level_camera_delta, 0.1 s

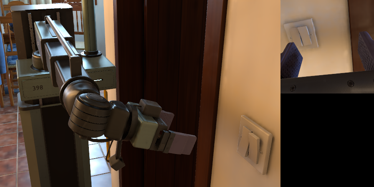R 71 325 591, 89 35 30, -32 0 95, 94. Base. Camera 1474, 0 38 93, 100 0 0

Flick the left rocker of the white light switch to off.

done
